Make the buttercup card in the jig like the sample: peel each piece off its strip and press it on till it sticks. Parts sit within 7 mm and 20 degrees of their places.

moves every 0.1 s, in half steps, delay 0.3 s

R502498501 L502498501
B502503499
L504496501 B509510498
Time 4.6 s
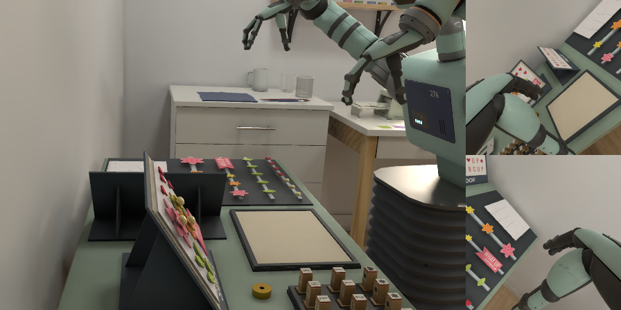C515 R525513560500600500402500480081t513490603i518589604m503590605e565483636 L561526453500600500598500520081t513510603i518411604m503410605e642507417

L503498497 B517520496
R496500492 B525529495
B532537493
B537543492
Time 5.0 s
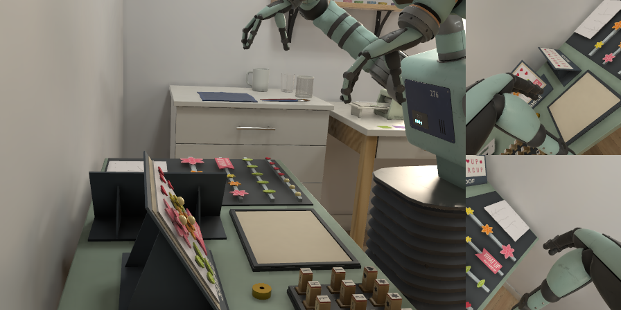C515 R523512557500600499402500481081t513490603i518589604m503590605e562483632 L558525450500600499598500519081t513510603i518411604m503410605e638507412

B539546492
B540546492
B539545491
B536542492
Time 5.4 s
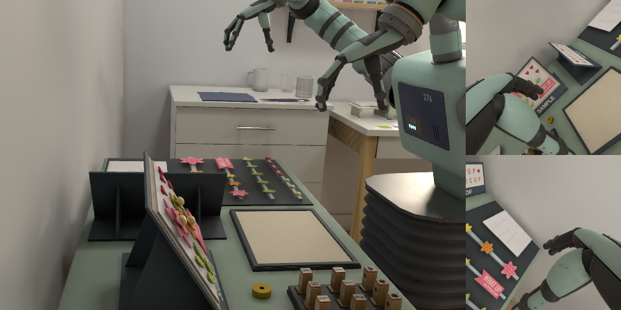C515 R510513538500600500401500483081t513490603i518589604m503590605e552483613 L543527430500600500599500517081t513510603i518411604m503410605e623507392

B531536493
B524528495
B516519496
B508509498
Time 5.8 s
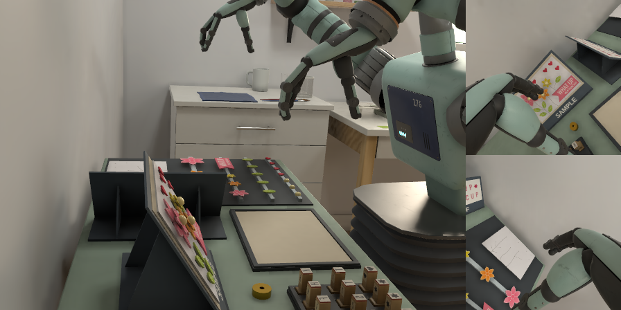C515 R499513522500600500401500485081t513490603i518589604m503590605e544483599 L529527413500600500599500515081t513510603i518411604m503410605e611507376

hold
hold
hold
hold
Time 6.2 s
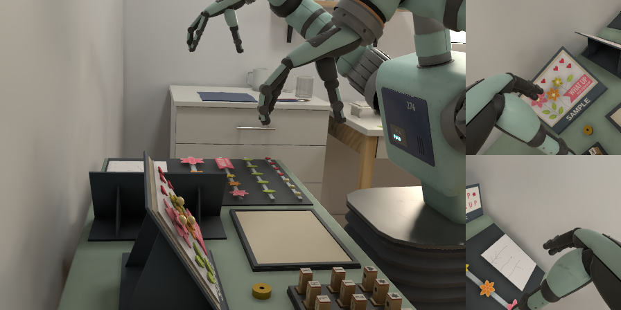C515 R494513516500600500401500486081t513490603i518589604m503590605e539483591 L524526407500600500599500514081t513510603i518411604m503410605e603507367

hold
Lm500502500
Li498500500m500517498
Li496500500m500540486
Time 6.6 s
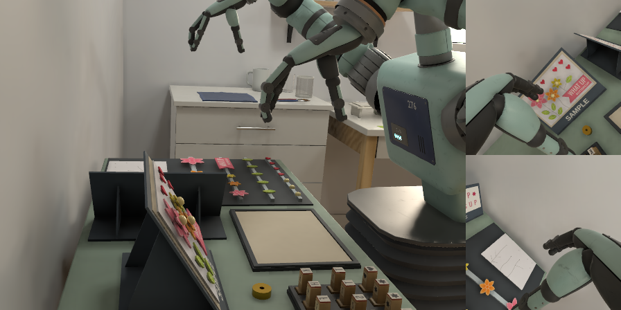C515 R495513516500600500401500486081t513490603i518589604m503590605e539483590 L524526407500600500599500514081t513510603i518411604m503410605e603507367

Li496500500m501547466
Li497500500m502534461
hold
Lm501503488
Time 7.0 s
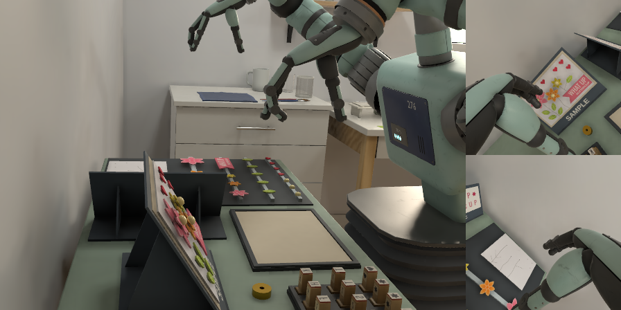C515 R495513516500600500401500486081t513490603i518589604m503590605e539483590 L524526407500600500599500514072t513510603i515411604m503440598e603507367

R503496503 Lm500500496
hold
Rm500498500 Lm500500499
Ri498500500m500483498
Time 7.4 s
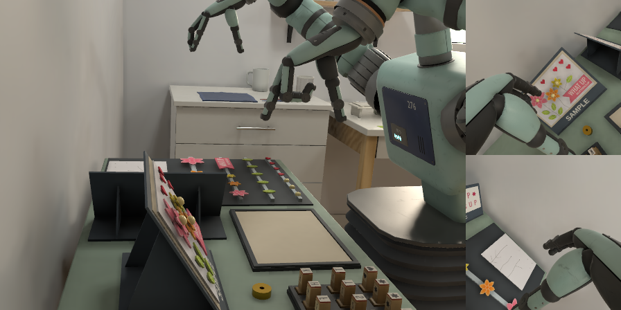C515 R494513516500600500401500486081t513490603i518589604m503590605e539483590 L524526407500600500599500514061t513511603i513411604m505463563e603507367

Ri496500500m500460486
Ri496500500m501453466
Ri497500500m502466461
Rm502486472
hold
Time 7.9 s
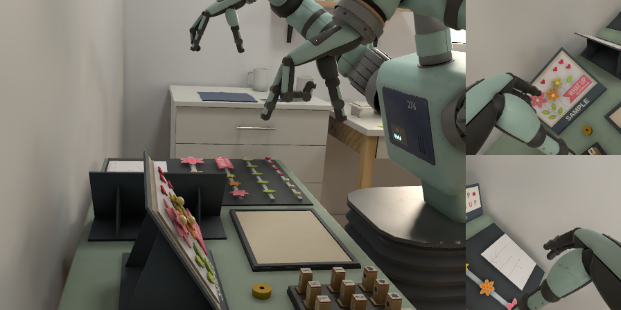C515 R495513516500600500401500486077t513490603i516589604m503570602e539483590 L524526407500600500599500514061t513511603i513411604m505463562e603507367

Rm500500496
hold
R504498501498500499500m500500499
R505502497495502496500
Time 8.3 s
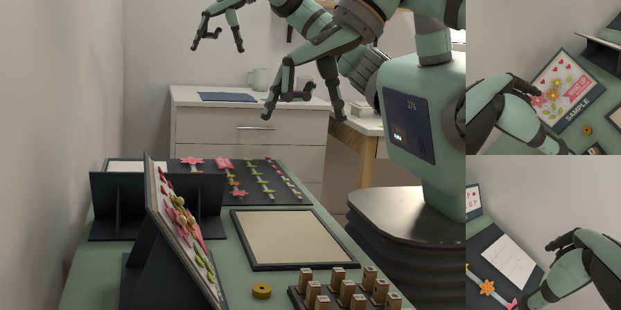C515 R495513516500600500401500486061t513490603i513589604m505537564e539483590 L524526407500600500599500514061t513511603i513411604m505463562e603507367

R509508492486502491500
R516512485479504485500e496510507
R524514478471508478500e498510509 L503496503
R530514471462510471500e495518512
R535514464456514463500e494524516
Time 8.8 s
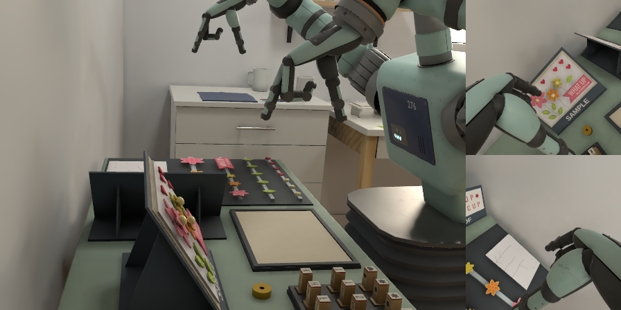C515 R496514515504600495401503487061t513489603i513589604m505537562e538484591 L524526407500600500599500514061t513511603i513411604m505463562e603507367

R541508461448520453500e496526517
R545498459442526445500e498528521
R545484457438532434500e496532523
R543468458433538422500e498534524
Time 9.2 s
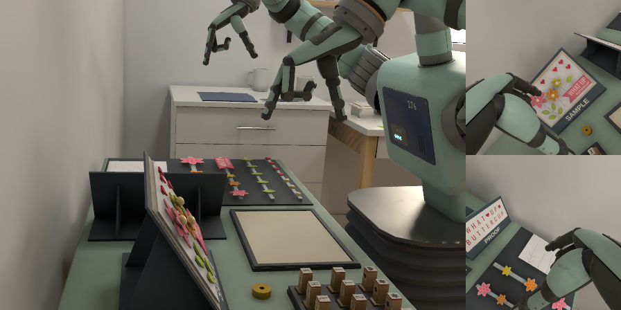C515 R503517506527589463404526492061t513489603i513589604m505537562e538489594 L524526407500600500599500514061t513511603i513411604m505463562e603507367

R534454463432544411500e501536527
R519438474432548398500e504536527
R500430484431552387500e505538528
R479426500434554376500e510538532
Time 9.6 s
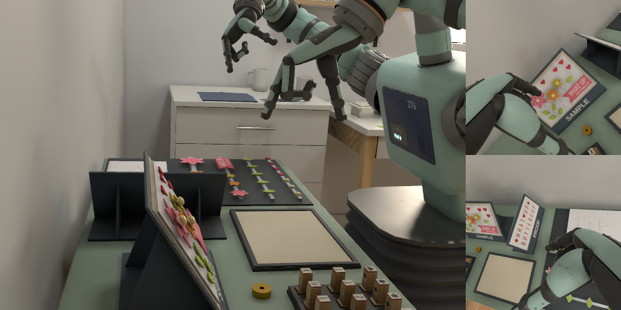C515 R513512495547540421428569493061t513489603i513589604m505537562e538495600 L524526407500600500599500514061t513511603i513411604m505463562e603507367

R455428519435554366500e512534529
R435442537436552356500
R419464552437550352500
R409492564438548348500
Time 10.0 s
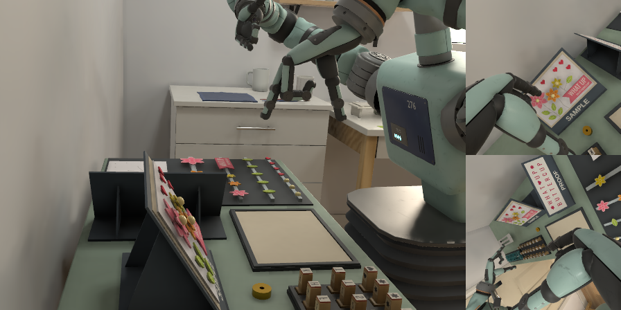C515 R510495492510466407499594466061t513489603i513589604m505537562e541502606 L524526407500600500599500514061t513511603i513411604m505463562e603507367

R408520574438548348500
R417546579438546350500
R431568581437544355500
R451586579437546358500
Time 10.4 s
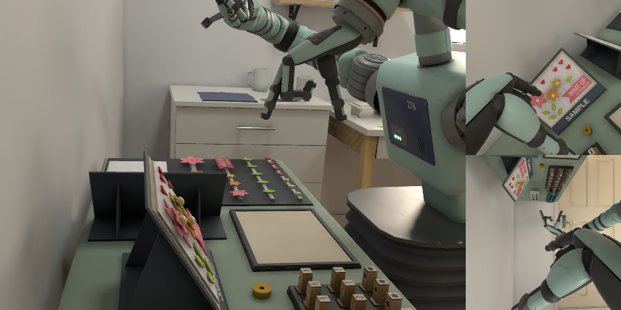C515 R491489502439459433553541426061t513489603i513589604m505537562e544507611 L524526408500600500599500514061t513511603i513411604m505463562e603507367

R471598575441546366500
R492602569446548375500
R511598570454550387500e529508519
R529586571463550401500e534502518
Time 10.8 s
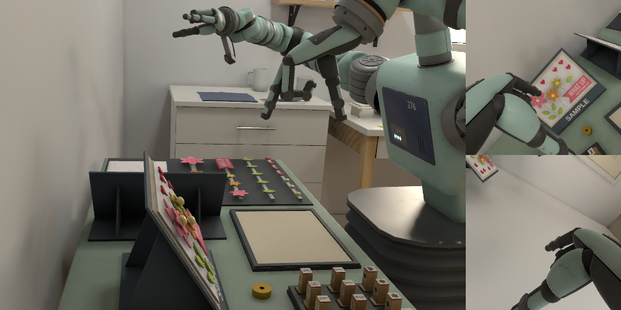C515 R474509523414539467508446416061t513489603i513589604m505537562e551512618 L524526408500600500599500514061t513511603i513411604m505463562e603507367

R541576566470548412500e534498516
R547566556477544422500e529496512
R551556545483538433500e525494508
R551544535488532443500e519496506
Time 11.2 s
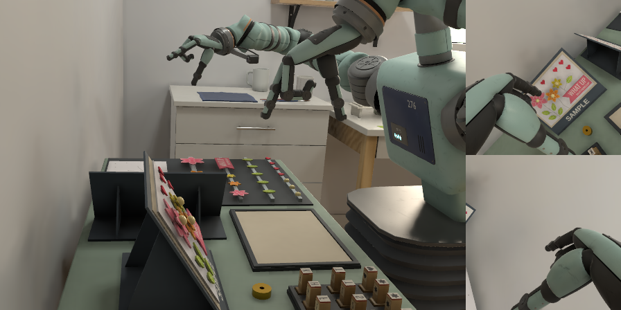C515 R478531538456585471433447447061t513489603i513589604m505537562e559512622 L524526408500600500599500514061t513511603i513411604m505463562e603507367

R546534529493528452500e513496503
R537524521495522462500e507500504
R530516515496516473500
R521508510499510483500
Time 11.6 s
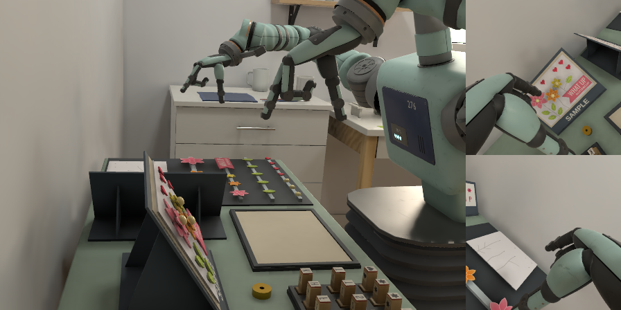C515 R488543547488594468406479472061t513489603i513589604m505537562e564510624 L524526408500600500599500514061t513511603i513411604m505463562e603507367

R510502503
hold
hold
hold
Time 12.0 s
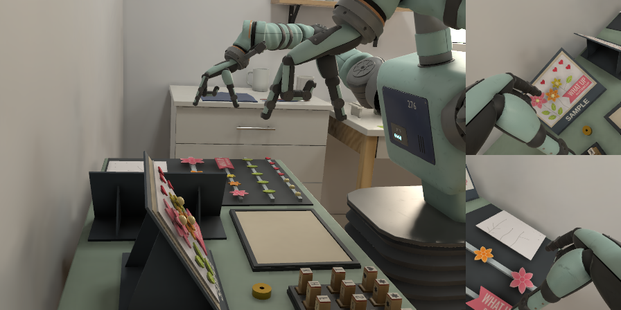C515 R496548550505594466401500486061t513489603i513589604m505537562e567509624 L524526408500600500599500514061t513511603i513411604m505463562e603507367

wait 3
R504494501
hold
hold
L503498503
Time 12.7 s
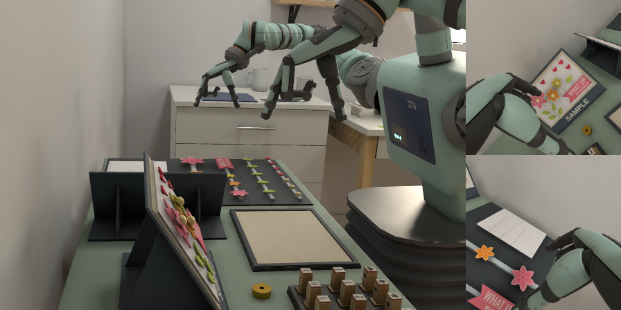C515 R495548550505594466401500486061t513489603i513589604m505537562e567509624 L524526408500600500599500514061t513511603i513411604m505463562e603507367

L499498517503500500500
L495498537504500501500
L488498561509500502500
L483498582512500502500
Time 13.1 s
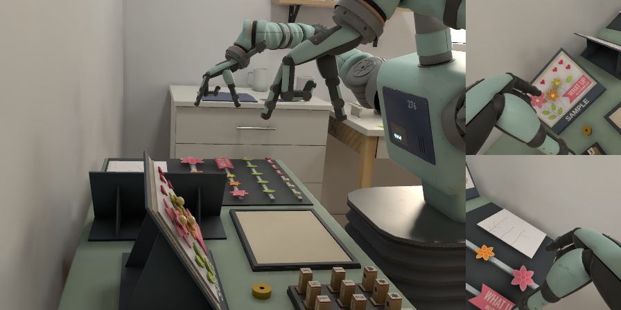C515 R496547550505594466401500486061t513489603i513589604m505537562e567509624 L524526408500600500599500514061t513511603i513411604m505463562e602507367

L481496597512500502500
L480496604512500502500
L479496608512500502500
L479498608513500503500e405500553
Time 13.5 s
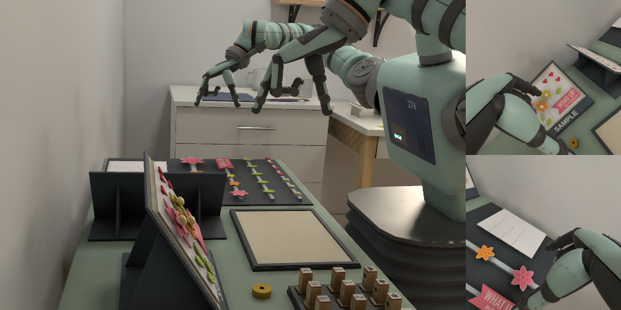C515 R496547550505594466401500486061t513489603i513589604m505537562e567509624 L520526423499600507599500514061t513511603i513411604m505463562e582513369

L480498607513500503500e410502560
L479498605514500502500e418500566
L479496605514500502500e425500570
L479496605513500503500e430502577
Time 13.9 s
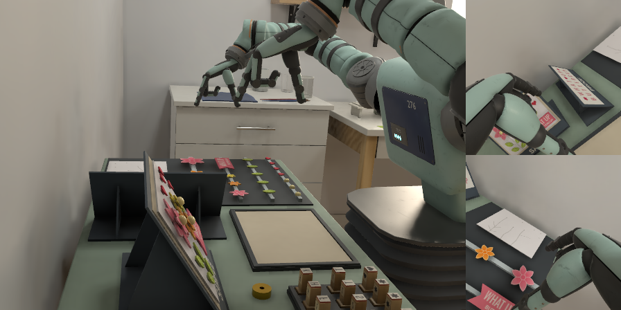C515 R496547550505594466401500486061t513489603i513589604m505537562e567509624 L516526444498599514599500514061t513511603i513411604m505463562e566512377

L479498605513500503500
L479500605514500502500
L479510603514500502500
L481526591513500503500e456538570
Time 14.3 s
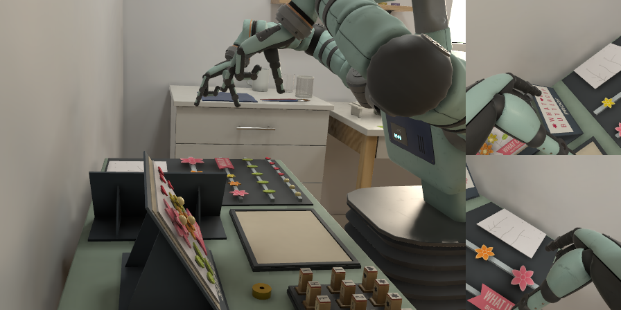C515 R496547550505594466401500486061t513489603i513589604m505537562e567509624 L510526468497597523599500514061t513511603i513411604m505463562e549511393

L486560559510500503500
L494588526
L499582507504500501500
L503560500
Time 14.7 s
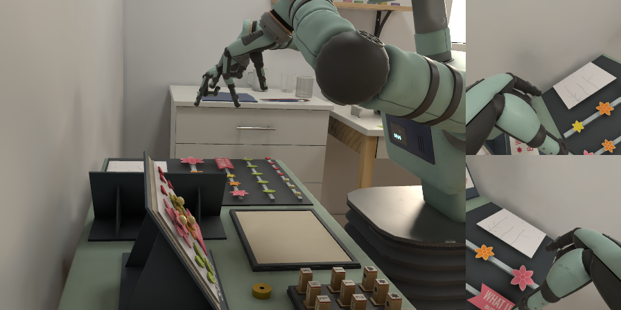C515 R496547551505594466401500486061t513489603i513589604m505537562e567509624 L505531492496595531599500514061t513511603i513411604m505463562e537516412

L503530497
hold
L501498498
hold
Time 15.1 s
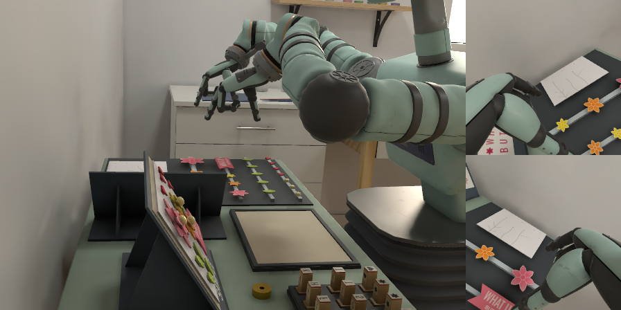C515 R496547550505594466401500486061t513489603i513589604m505537562e567509624 L504547495495594533599500514061t513511603i513411604m505463562e536526411

L503498497
R501500498 L503500497
Re492502501 Le507510501
Re492496501 Le512506502
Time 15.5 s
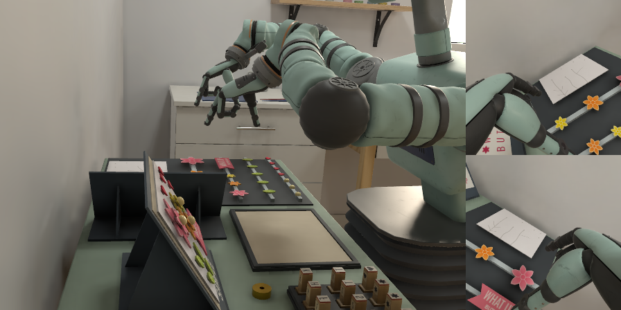C515 R496547551505594466401500486061t513489603i513589604m505537562e567509624 L504548495495594534599500514061t513511603i513411604m505463562e536526411

Re492492501 Le516498500
Re490494502 Le520498498
Re492490501 Le523494498
Re493490499 Le524494499
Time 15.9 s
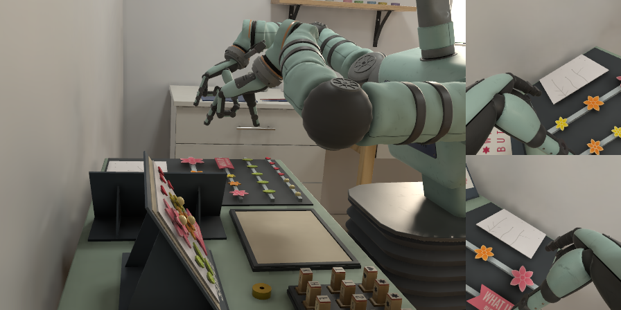C515 R495547550505594466401500485061t513489603i513589604m505537562e567507624 L504548495495594534599500514061t513511603i513411604m505463562e537526411

Re493490499 Le521494500
Re494490498 L501498498e520490501
R504498498e496494499 Le518490500
R504494498e497494497 L501496498e514492502
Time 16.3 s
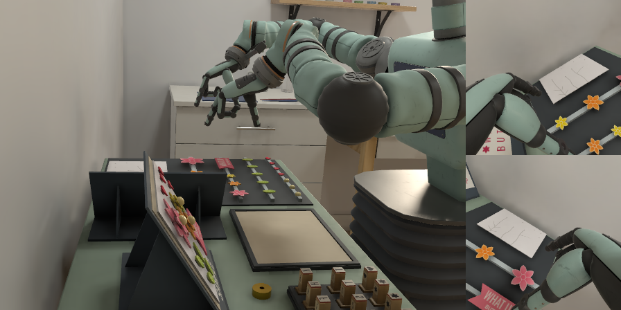C515 R496547550505594466401500485061t513489603i513589604m505537562e566504625 L504548495495594534599500514061t513511603i513411604m505463562e542524411

Re497498497 L504494498e510496501
L504496498e504498501
hold
L501496498
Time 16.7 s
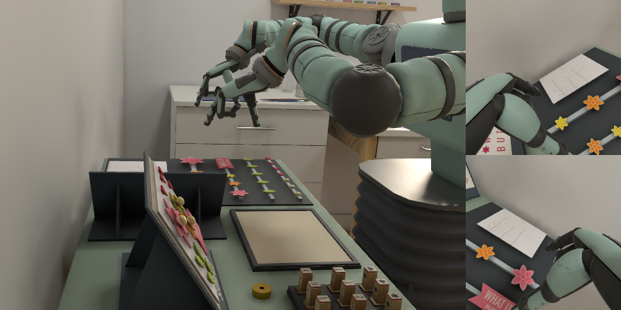C515 R496547550505594466401500485061t513489603i513589604m505537562e566501625 L504547495495594534599500514061t513511603i513411604m505463562e546521411

hold
hold
R478494495 L480494496
R451496493 L452496491
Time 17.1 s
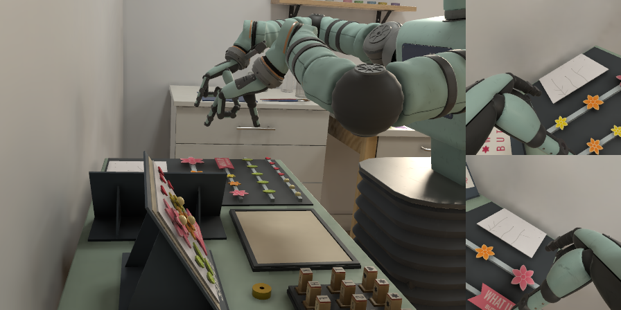C515 R496548550505594466401500486061t513489603i513589604m505537562e566501625 L504548495495594534599500514061t513511603i513411604m505463562e546521411

R424496488 L424498485
R405496485 L404496484
R398496482 L398496484
R398496482 L398496482
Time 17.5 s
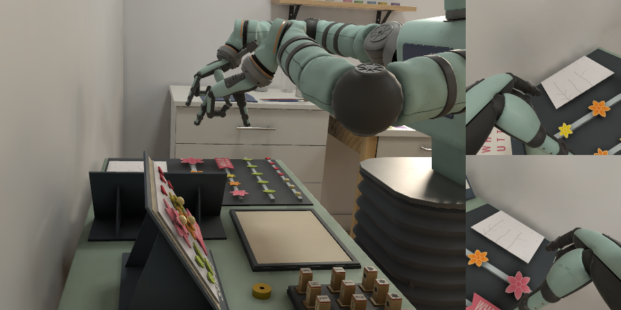C515 R488547550505594466401500485061t513489603i513589604m505537562e562505623 L497548493495594533599500514061t513511603i513411604m505463562e546521412

R399500483 L401500481
R405512485 L406510484
R429544487 L429544487
R457576492 L457578492
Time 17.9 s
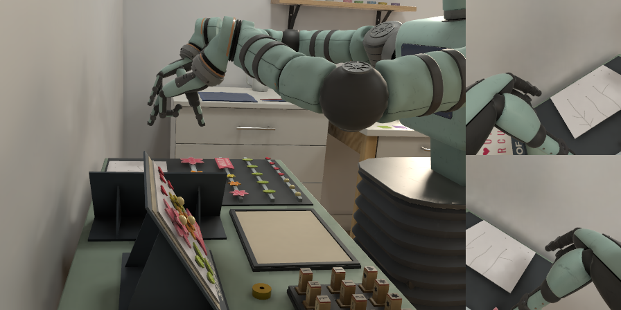C515 R465548546506594466401501485061t513489603i513589604m505537562e547513612 L474548490496594533599499514061t513511603i513411604m505463562e544521418

R480594496 L480596496
R496598499 L496596499
R503582500 L503582500502500501500
R504560498 L504562498
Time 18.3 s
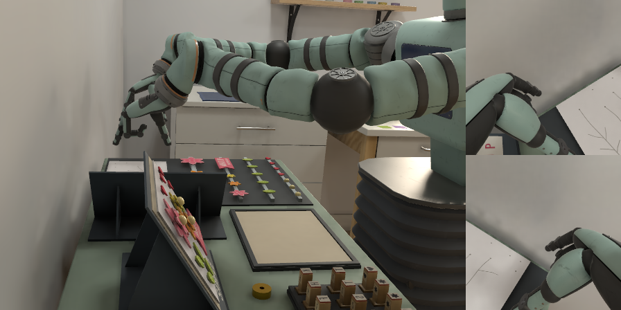C515 R451560544506594466401501485061t513489603i513589604m505537562e537521599 L460561488496594534599499514061t513511603i513411604m505463562e542524427

R503530497 L504532498
hold
R503496500
L504496498
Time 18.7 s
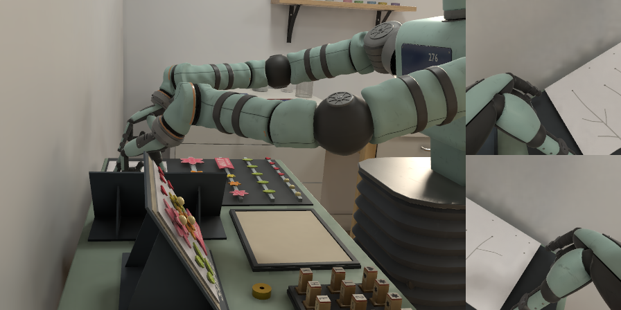C515 R451577544505594466401500485061t513489603i513589604m505537562e538530596 L459577488496594534599500514061t513511603i513411604m505463562e544533430

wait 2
R503494497 L504494498
L505492497
R503494497
hold
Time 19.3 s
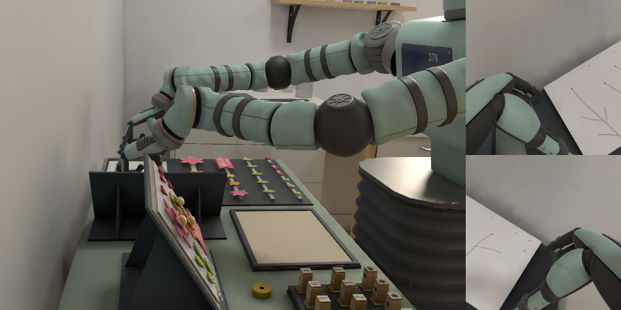C515 R451578544505594466401500486061t513489603i513589604m505537562e538531596 L459578488495594534599500514061t513511603i513411604m505463562e544534430

hold
R503514500 L501514498
R503530500502502501500 L500530500499502502500
R503528497 L500528500
R503518500 L503518500
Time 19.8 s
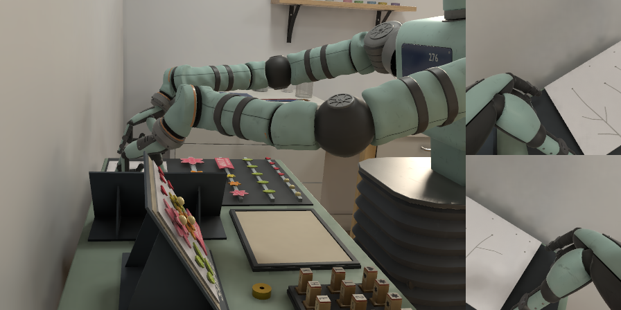C515 R451577544505594466401500486061t513489603i513589604m505537562e538531596 L459577487495594534599500514061t513511603i513411604m505463562e544533430

R503510500500500500500 L504510498
R504504498 L504506498
hold
R503504497
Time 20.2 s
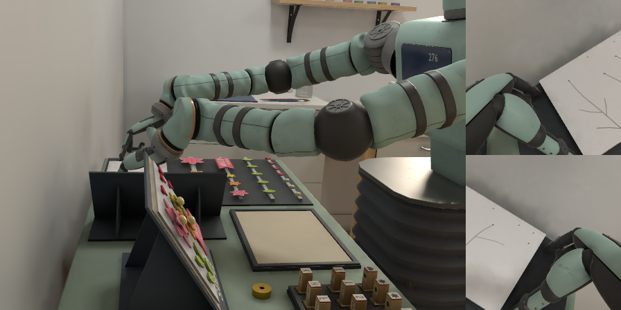C515 R451584544504594466401500486061t513489603i513589604m505537562e538534594 L459584488495594534599500513061t513511603i513411604m505463562e545536432

hold
hold
R503498497 L503498500t498500500
R504494495t499501500 L503492503
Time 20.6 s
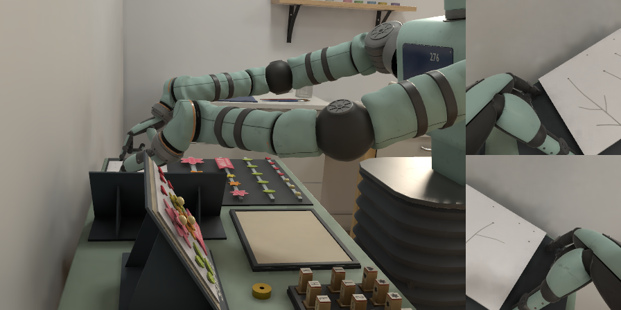C515 R451584544505594466401500486061t513489603i513589604m505537562e538534594 L459584487495594534599500513061t514511603i513411604m505463562e545536433

R503494490 L502492507i499501500
R504494485 L502494510
R504494485 L502494510
R505494488 L502494510i500499500
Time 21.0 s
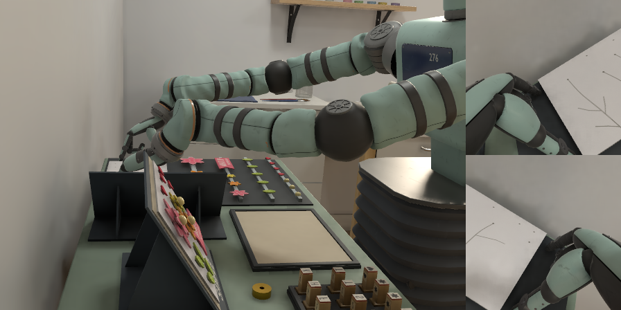C515 R451584543505594466401500486061t512489603i513589604m505537562e538534594 L459584488495594534599500513061t512511603i513411604m505463562e545536433

R504492493 L503492505t501500500e495490509
R504488495 L504488501
R503480497t502499500 L503480500i501500500
R503474497 L503474500t503500500i502500500
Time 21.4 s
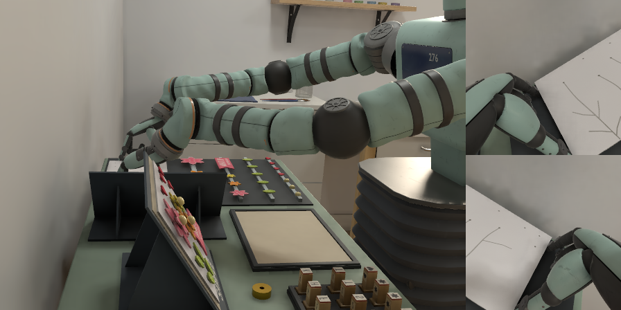C515 R451583541505594467401500486060t511490603i512589604m505537562e538534594 L458583490495594533599500513061t511511603i512411604m505463562e545536435

R505468497 L504470498
R504466495t502500500 L504468501i502499500
R503476497t503500500 L504476501
Ri502500500 Li502498499
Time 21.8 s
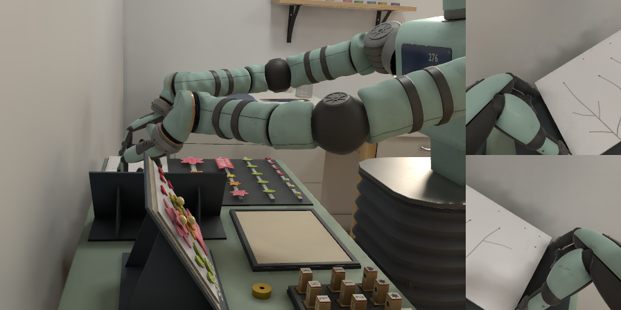C515 R451580541505594467401500486061t511489603i512589604m505537562e538533594 L458580490495594533599501514060t512511603i512413604m505463562e544533434

Rt503501500 Lt503500500
Rt503501500 Li502498499
Lt503499500
R513496498t504500500e502494504 L514496502
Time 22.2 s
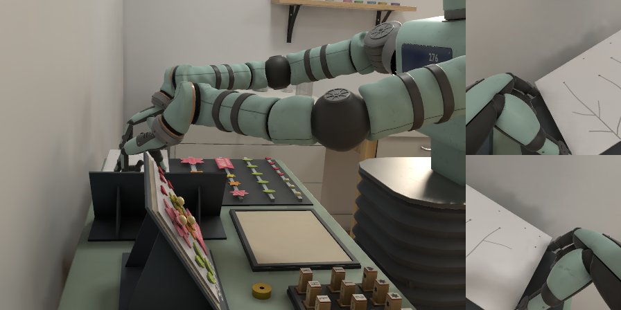C515 R451577541504594467401500486061t512489603i512589604m505537562e538531595 L458576490495594533599501513061t512511603i513412604m505463562e544532433

R528496500i502500500 L529496506
R549494504t505501500 L548496509t504500500i502496499
R564494507 L566496512t503500500
R582496509t505502500 L585498514t503499500
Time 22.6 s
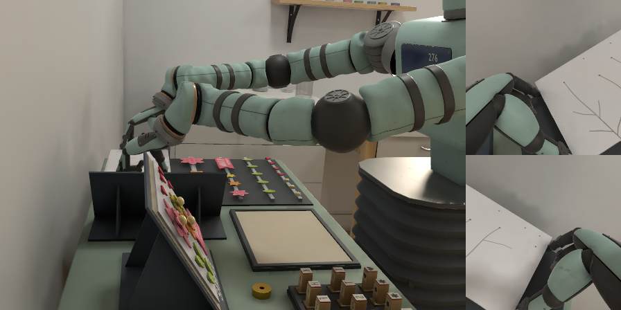C515 R454577542504594467401500487060t513490603i513589604m505537562e539530598 L461576491495594533599501514060t513510603i513412604m505463562e544533431

R597496509t505503501 L598496515t503498500e519524459
R604496507t504503500i501499500 L605496513501500498500e521522460
R607496504i501497501 L607498510t504497501i501500500e521524466
R608496497t503502500i501496501 L607498501t506497501e524524465
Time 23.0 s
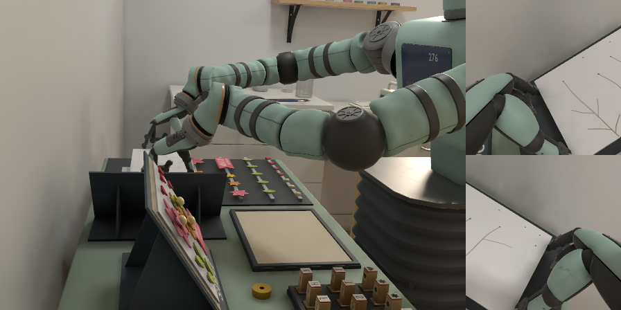C515 R467577544504594467401499487059t514491603i513589603m505537562e546528607 L475576493494594533599501514061t513509603i513409603m505463562e547537424

R607498488i501494502 L606498493t505497501i501501501e525522464
R603498474i501494502 L602498479
R599496458i501493502 L598498465i501502501
R587496440t503500500i501494501 L588498446t504499500
